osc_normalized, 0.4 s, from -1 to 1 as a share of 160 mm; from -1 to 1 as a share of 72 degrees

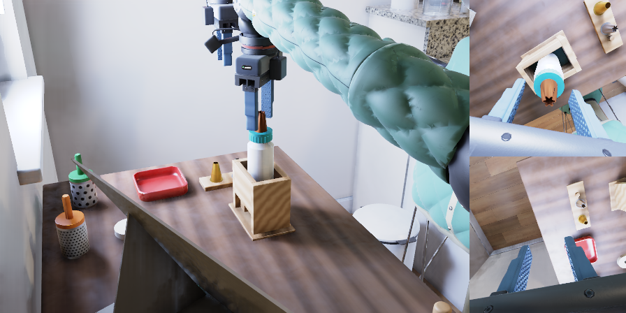R 618 -244 266, 0 0 -100, -2 100 0, 45. L 616 28 219, 0 1 -100, -63 -77 0, 60. Camera 860 832 538, -21 -88 -43, -97 25 -2

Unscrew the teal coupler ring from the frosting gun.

[-0.001, 0.002, 0.002, 0.000, 0.000, 0.000, 0.18, -0.004, -0.002, -0.167, -0.003, -0.003, -0.047, -0.09]
